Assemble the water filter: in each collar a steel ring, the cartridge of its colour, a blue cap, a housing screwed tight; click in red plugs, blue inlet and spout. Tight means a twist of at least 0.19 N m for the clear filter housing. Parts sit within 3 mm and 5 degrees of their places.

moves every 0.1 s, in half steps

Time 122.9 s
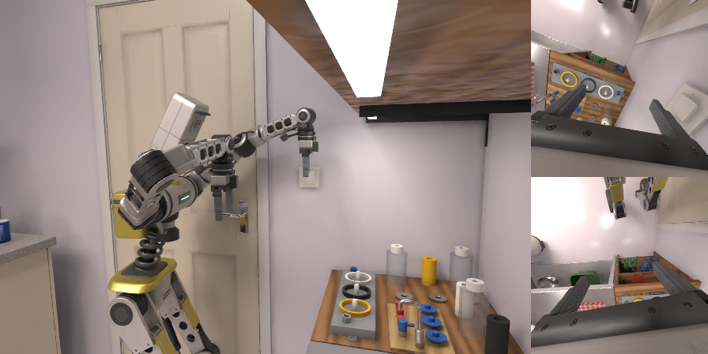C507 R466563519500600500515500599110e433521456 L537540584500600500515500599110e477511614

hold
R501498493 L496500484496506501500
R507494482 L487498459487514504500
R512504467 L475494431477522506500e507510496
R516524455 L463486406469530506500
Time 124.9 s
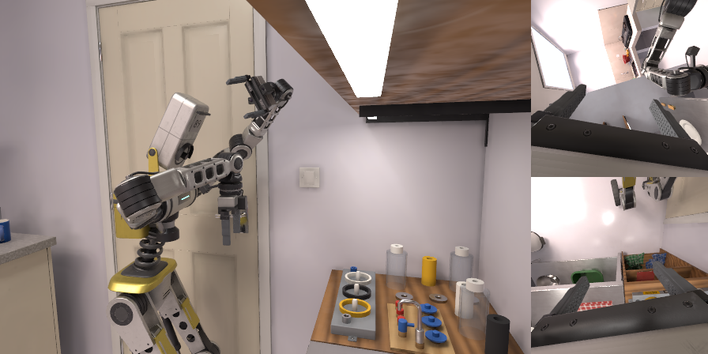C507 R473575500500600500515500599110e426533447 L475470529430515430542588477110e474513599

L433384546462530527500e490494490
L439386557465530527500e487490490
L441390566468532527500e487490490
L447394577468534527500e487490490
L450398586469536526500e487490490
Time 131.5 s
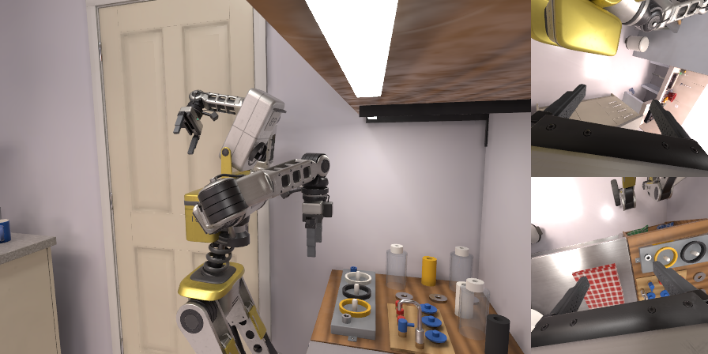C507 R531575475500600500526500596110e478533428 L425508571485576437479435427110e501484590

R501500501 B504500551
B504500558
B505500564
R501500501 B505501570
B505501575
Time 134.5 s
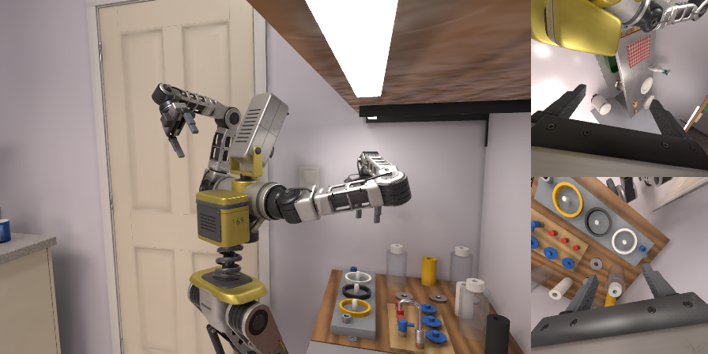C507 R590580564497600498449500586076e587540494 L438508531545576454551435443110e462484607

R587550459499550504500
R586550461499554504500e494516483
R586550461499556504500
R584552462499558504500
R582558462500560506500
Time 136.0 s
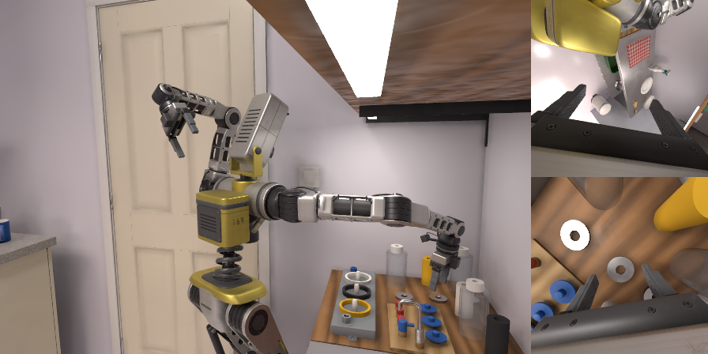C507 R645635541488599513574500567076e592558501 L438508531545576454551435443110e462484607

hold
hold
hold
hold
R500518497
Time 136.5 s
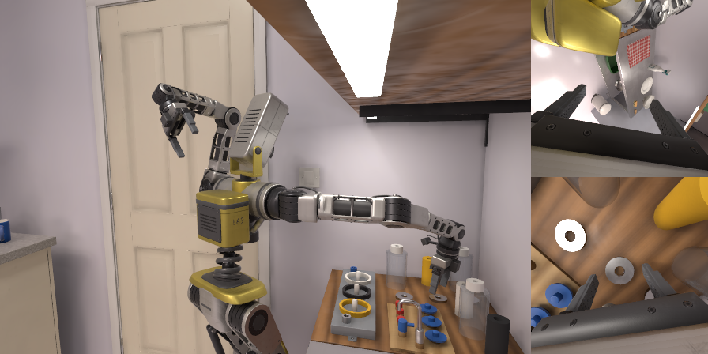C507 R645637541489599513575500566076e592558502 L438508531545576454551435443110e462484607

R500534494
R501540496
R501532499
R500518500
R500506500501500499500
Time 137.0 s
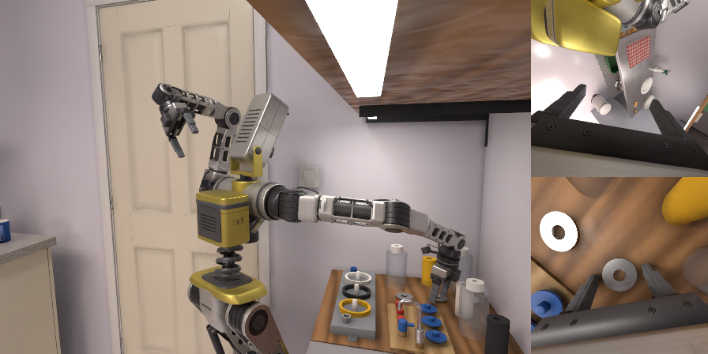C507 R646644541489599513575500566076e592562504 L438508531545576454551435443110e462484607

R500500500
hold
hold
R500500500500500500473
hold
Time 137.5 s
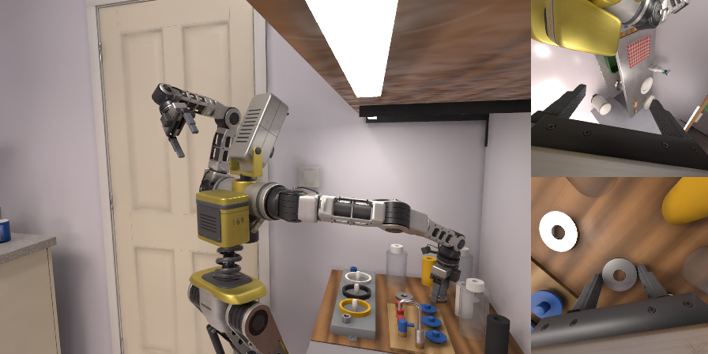C507 R646644541489599513575500566055e592562504 L438508531545576454551435443110e462484607

hold
hold
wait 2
R492482500500498500500
R477464500500494500500
R452456501500488500500
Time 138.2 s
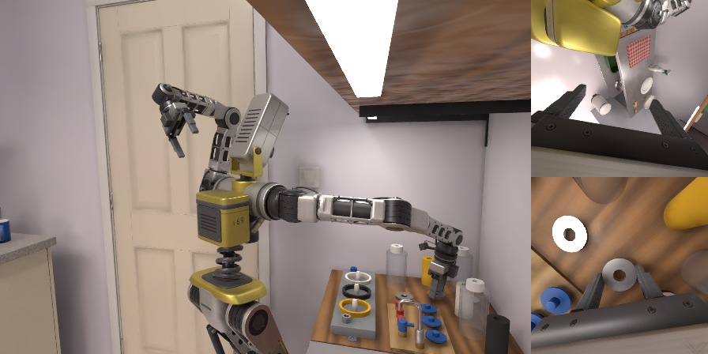C507 R642640541489599513573500568055e591560500 L438508531545576454551435443110e462484607

R426460501501482501500
R407464501501476501500
R398468501499472501500
R395470501499468501500
R395472501499466501500
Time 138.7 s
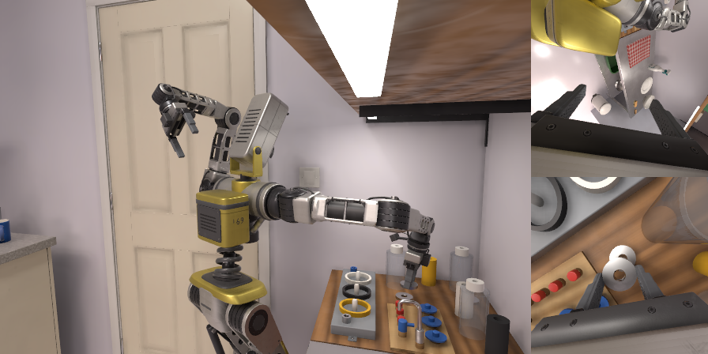C507 R617631540486599509554500584055e583556482 L438508531545576454551435443110e462484607

R394474500501464501500
R394474503501464501500
R393478501499466501500
R395480501499468501500
R397482500500472503500
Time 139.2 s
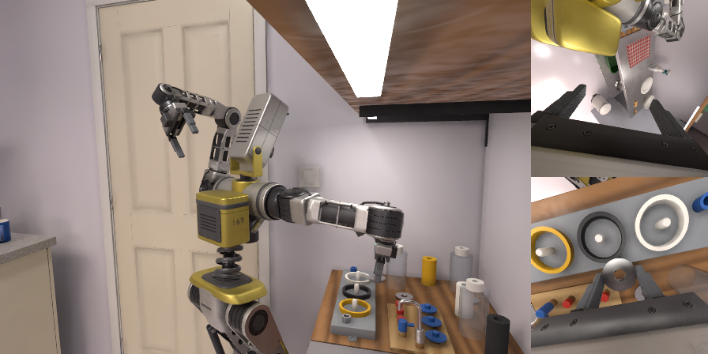C507 R589624540484599505526499597055e574557471 L438508531545576454551435443110e462484607

R404488501500476503500
R424500501499482501500
R448512502500490500500
R473510502501496501500
R492504500
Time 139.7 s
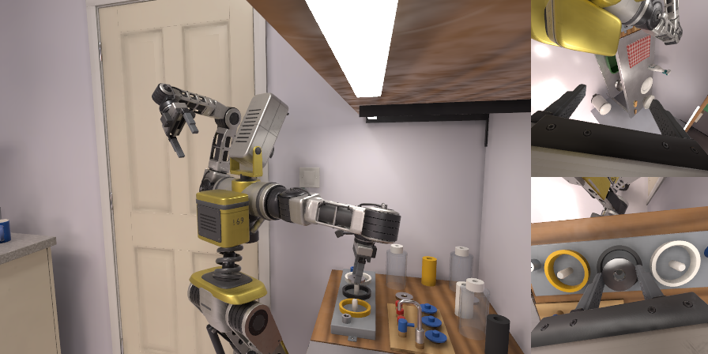C507 R574625540483599503515500599055e571558468 L438508531545576454551435443110e462484607

hold
hold
R501514499
R501526496
R500530497
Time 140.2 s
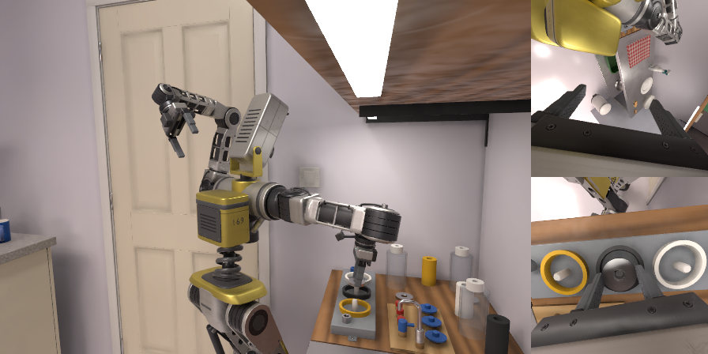C507 R574628539483598503515499599055e571558468 L438508531545576454551435443110e462484607

R500528500
R500526500
R500522500
R500512500
R500504500
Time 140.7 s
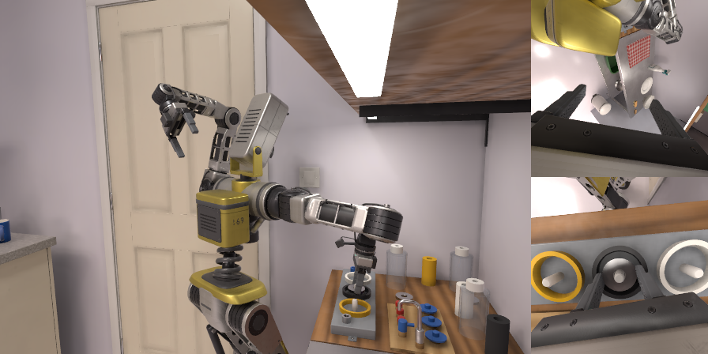C507 R574634539483598503515499599055e572558469 L438508531545576454551435443110e462484607

hold
hold
R500500500500500500510
hold
hold
hold
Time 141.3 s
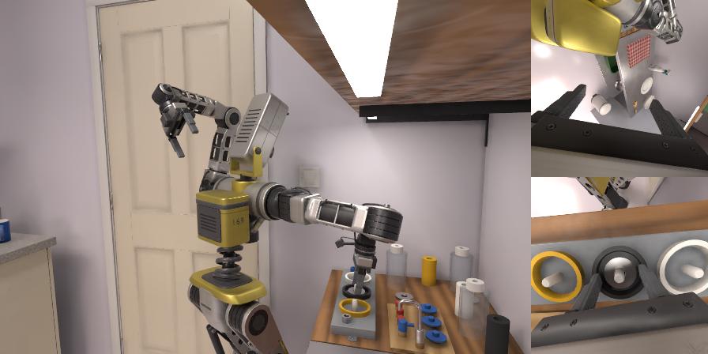C507 R574634539483598503515499599065e572558469 L438508531545576454551435443110e462484607

hold
hold
hold
R510484501499494499500
R524470501499488499500
R548472502499478496500
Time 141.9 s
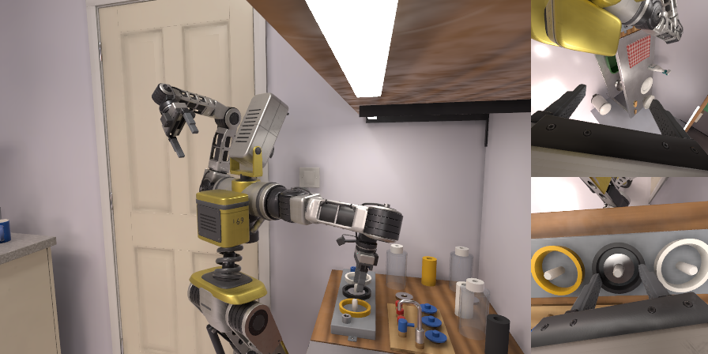C507 R576631539483599502511500599065e572558470 L438508531545576454551435443110e462484607

R571480505498466493512
R589488509501452490500
R601496509501440487500
R603502509501436487500e532488536
R602506507503438489500e529486536 Le501494501
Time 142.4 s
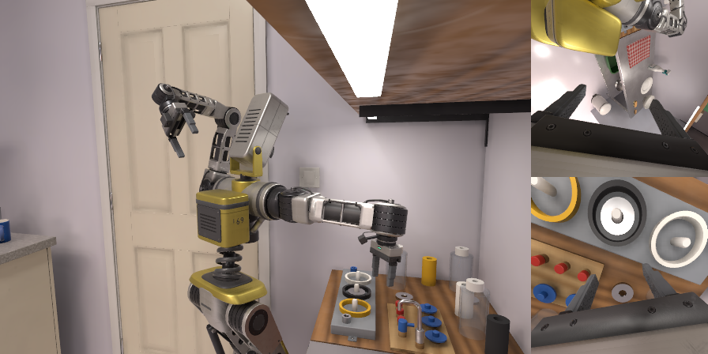C507 R600628542493600497466500594077e579556477 L438508531545576454551435443110e462483607

R592516509506444489500e523492531
R579526507504454490500e520500531
R554536505503468494500e516504527
R530540504503480497500e510504515
R510526501e504504507
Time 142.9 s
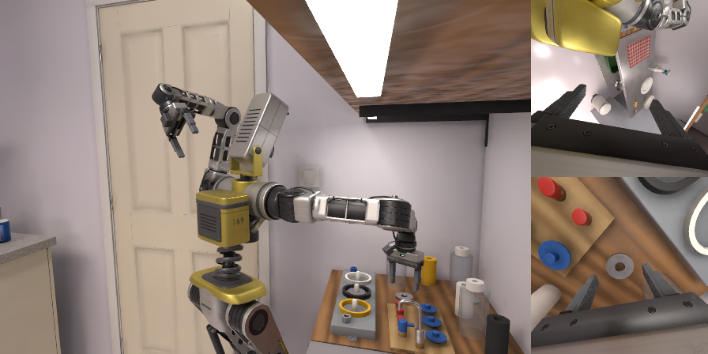C507 R617635544499600500435500576077e584556485 L438508531545576454551435443110e462483607

R503508500500498497500e500500500
Re499500499
hold
R500504500
R499518501
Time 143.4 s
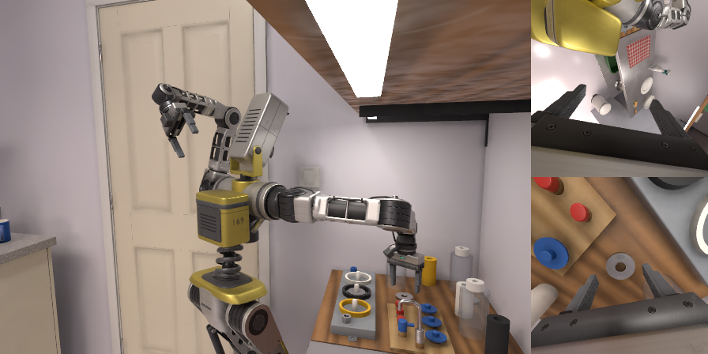C507 R618637544500600500434501575077e585556485 L438508531545576454551435443110e462483607

R499534501
R500538503
R501532501
R500518500
hold
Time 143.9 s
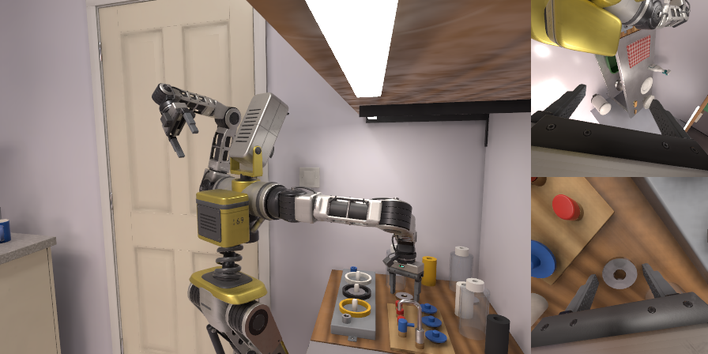C507 R618645544500600500434501575077e586558488 L438508531545576454551435443110e462483607

hold
R500500500501500501473
hold
hold
hold
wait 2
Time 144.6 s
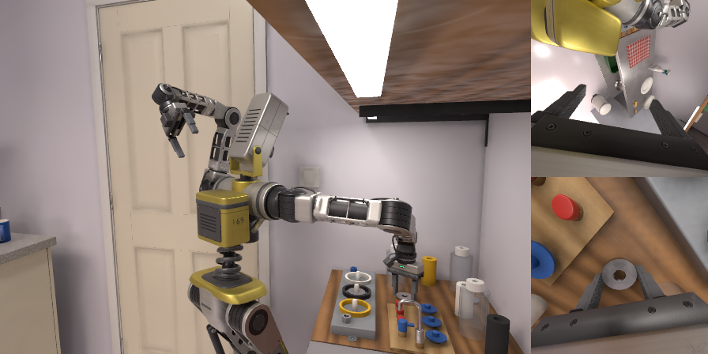C507 R618645544500600500434500575056e586558488 L438508531545576454551435443110e462483607

R499478501500502500500
R493454504500504500500
R480436514500508500500
R464432526500514500500
R443440539500520500500
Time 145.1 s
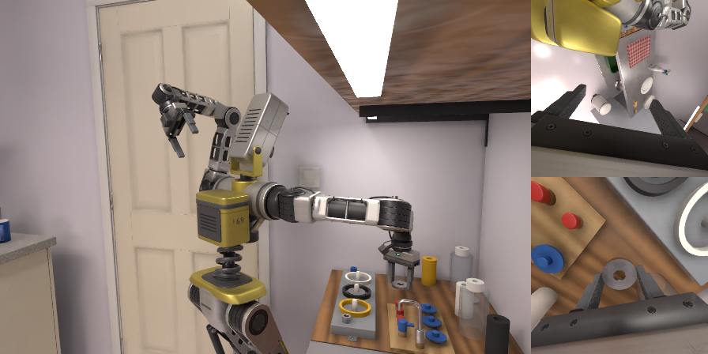C507 R615635546500600500437500578056e584556485 L438508531545576454551435443110e462483607

R427450549500522500500e503484508
R419462555500524500500e512482522
R416472558499526501500
R417484556500522503500
R424490552501518501500
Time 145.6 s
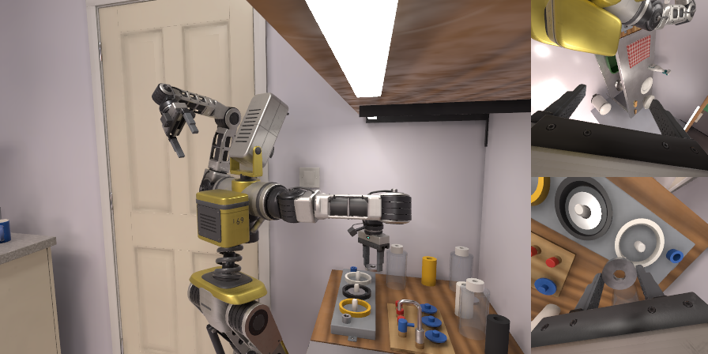C507 R592623561500600500457500590056e587552491 L438508531545576454551435443110e462484607

R443504539501514501500
R462516525500510500500
R480514512
hold
hold
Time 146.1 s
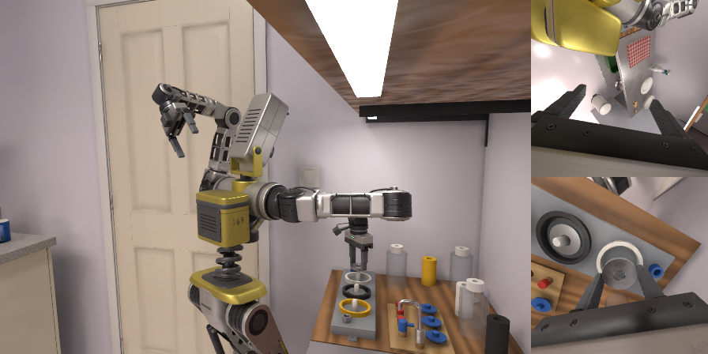C507 R583625566500600500464500593056e590552497 L438508531545576454551435443110e462484607

hold
R501514501
R501526501
R500530500
R501528499
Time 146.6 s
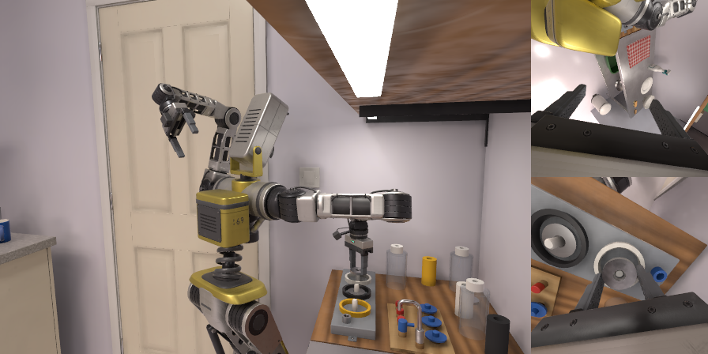C507 R583630567500600500464500593056e591554498 L438508531545576454551435443110e462484607

R500526500
R500522500
R500512500
hold
R500500500
hold
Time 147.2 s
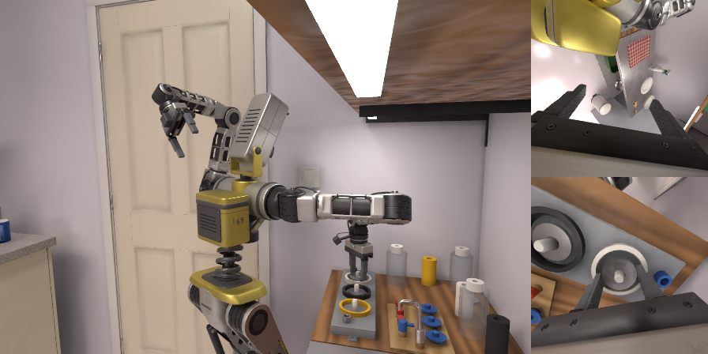C507 R583634567500600500464500593056e591555499 L438508531545576454551435443110e462484607

R500500500500500500510
R500500500500500500508
hold
hold
hold
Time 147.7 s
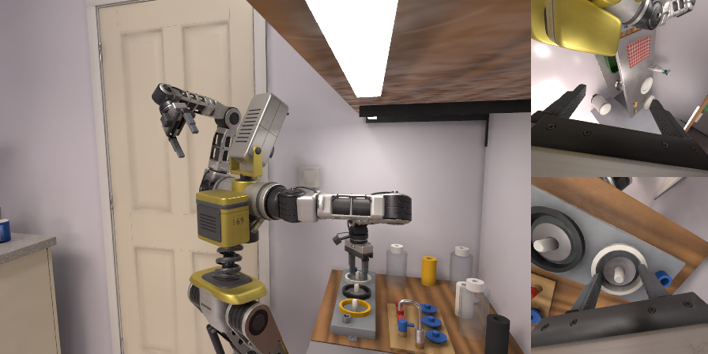C507 R583634567500600500464500593064e591555499 L438508531545576454551435443110e462484607

hold
R501476499500504500500
R506452494501510501500
R515430487501518501500e487476473
R531422477500526500506
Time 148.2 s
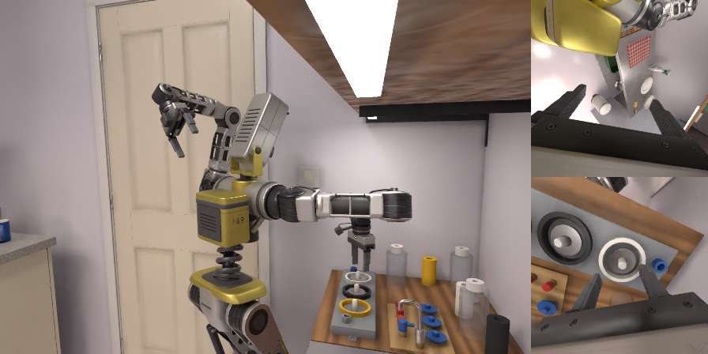C507 R585623565500600500473500596064e589552495 L438508531545576454551435443110e462483607

R550426463500534500500
R564440448500540500500
R574456441499546501500
R580470438499550501500
R584482437500552500500
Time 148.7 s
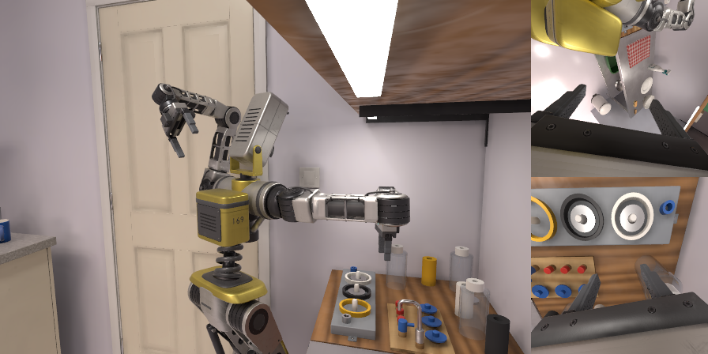C507 R604610551499600501513500599070e583552483 L438508531545576454551435443110e462483607

R585490432499552499500
R585496432499552499500
R584500434499552499500
R587500434500552500500
R587502434500550500500
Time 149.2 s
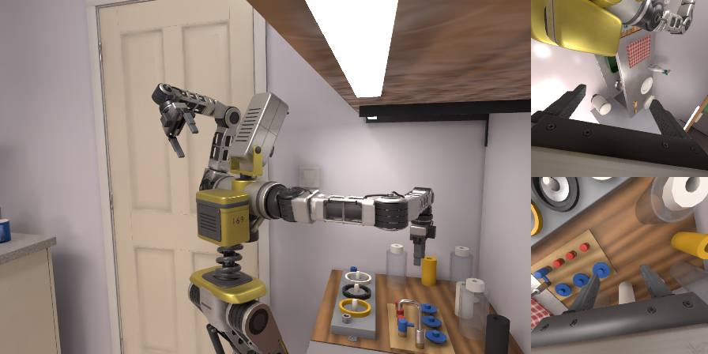C507 R628609534499600501558500581070e580553479 L438508531545576454551435443110e462483607

R585504435499546499500
R584506437499544499500
R583508438499538499500e519490527 Le500502500
R577512441499532499500e520490534
R560518455500522497500e520498531
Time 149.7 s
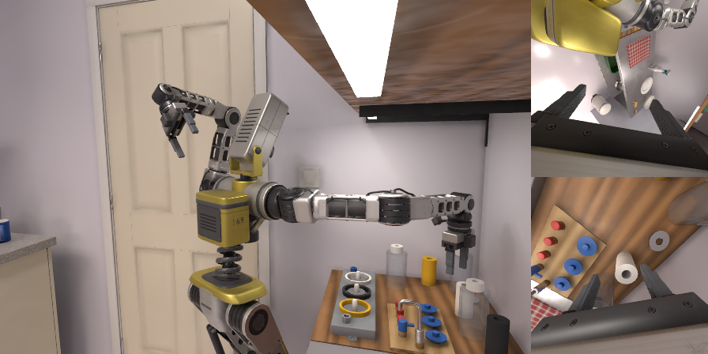C507 R650611517499600500583500555070e584552485 L438508531545576454551435443110e462483607

R539524471500512497500e517500525
R521518487499506499500e507500515
hold
hold
hold
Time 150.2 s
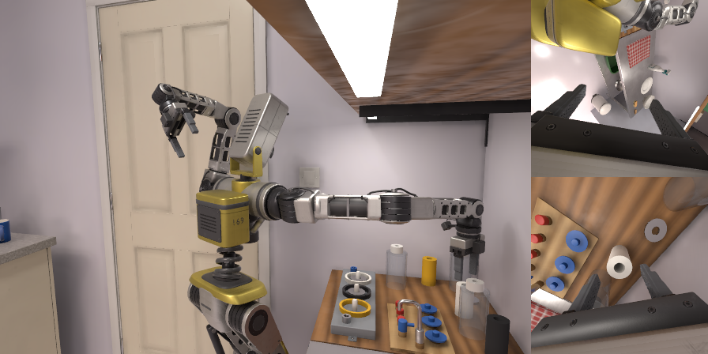C507 R653614515500600500585500552070e586552489 L438508531545576454551435443110e462484607

R500526500
R501552499
R501560499
R500552500
R499530501
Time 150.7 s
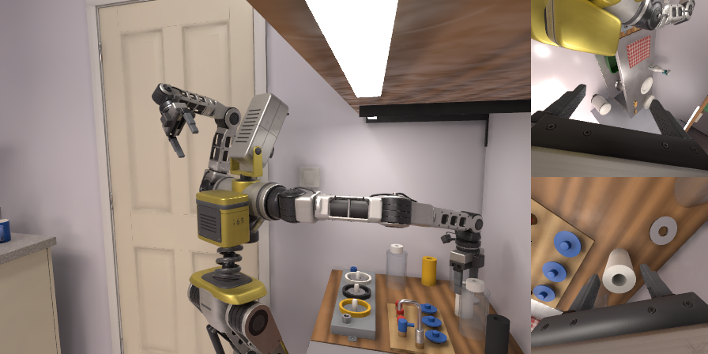C507 R653626515500600500585500552070e587555490 L438508531545576454551435443110e462484607

R500510500
hold
hold
R500500500500500500473
hold
hold
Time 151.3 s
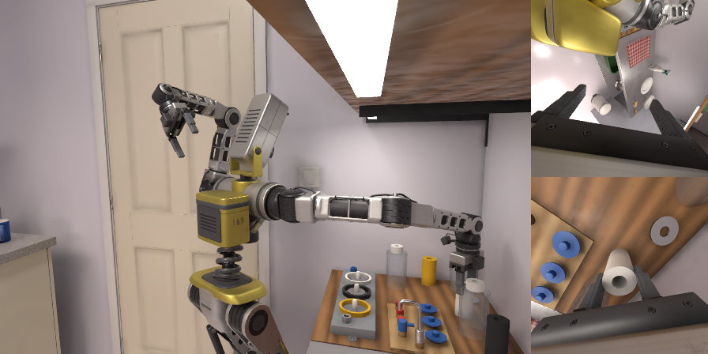C507 R654626515500600500585500552049e587555490 L438508531545576454551435443110e462484607

hold
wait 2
R492482506
R480464514
R458458532
R437462550
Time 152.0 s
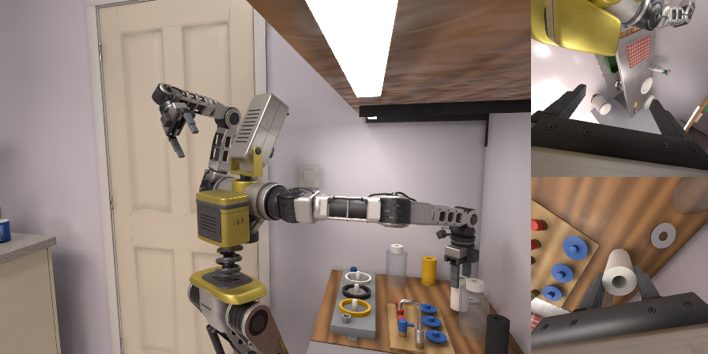C507 R649621518500600500585500552049e585554486 L438508531545576454551435443110e462484607

R423466562
R417470565501500501500
R413474566
R412476568
R412476568
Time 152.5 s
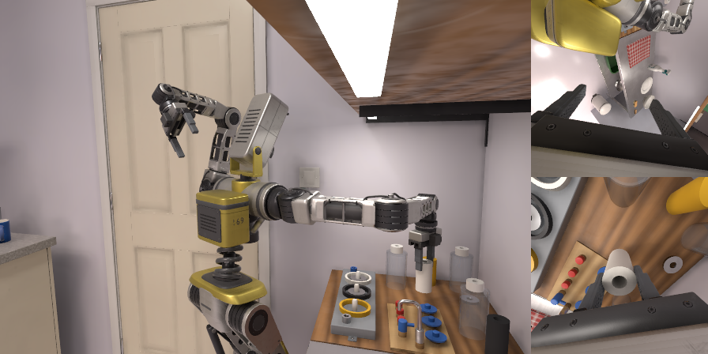C507 R627613534501600500585499552049e580554479 L438508531545576454551435443110e462484607

R413478569
R413478569e507488513
R412480568e512482517
R412480568
R413482569
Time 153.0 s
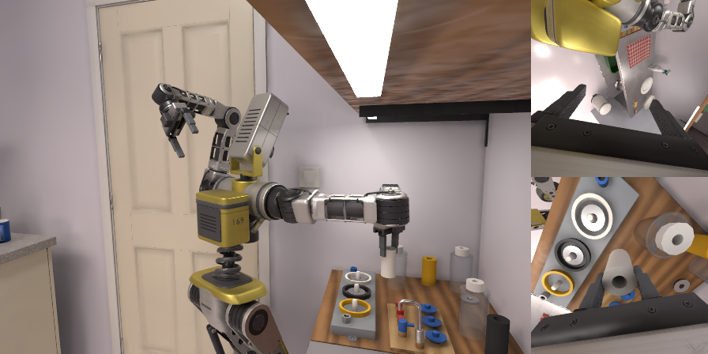C507 R603607552500600500585500552049e583551482 L438508531545576454551435443110e462483607

R415486568
R420492562
R436504549
R455512535
R478510517
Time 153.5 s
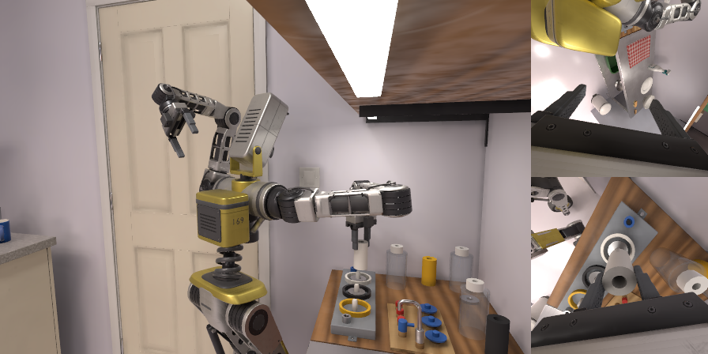C507 R584607566500600500585500552049e588548494 L438508531545576454551435443110e462484607

hold
R500500500
hold
R501502501
R501514501
R500526500
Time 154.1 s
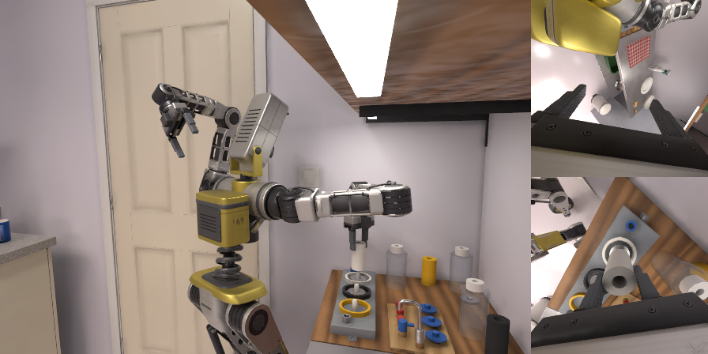C507 R583607567500600500585500552049e589548495 L438508531545576454551435443110e462484607

R500530500
R500530500
R500528500e501500504
R500524500
R500514500
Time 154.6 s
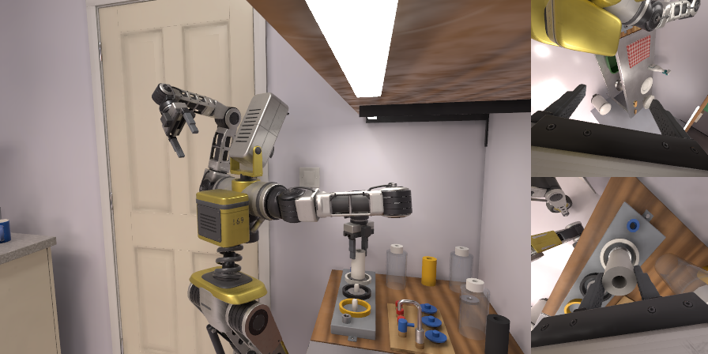C507 R583616567500600500585500552049e589549495 L438508531545576454551435443110e462483607

hold
hold
hold
R500500500500500500514
hold
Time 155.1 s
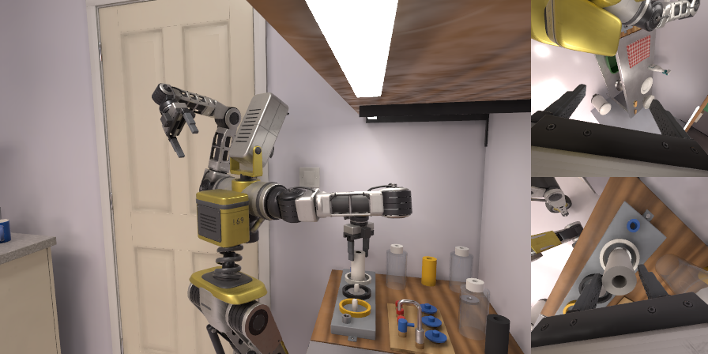C507 R583617566500600500585500552063e589549495 L438508531545576454551435443110e462483607

hold
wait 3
R501478499499498499500
R506456494499496499500
R518452481499492499500
R532462464496486499500
